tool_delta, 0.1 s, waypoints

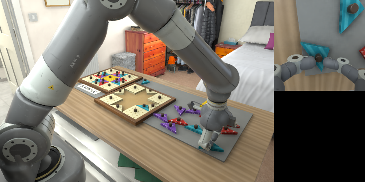R 281 497 566, 11 99 11, 71 -16 69, 13, tips 0 -19 158, 30 125 157, 0 17 160, -30 125 157. Base. Camera 533, 0 44 90, 100 1 0

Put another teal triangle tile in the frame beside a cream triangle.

R500500502500500500492t500504500i500501499m500495500r500501500 B500500500
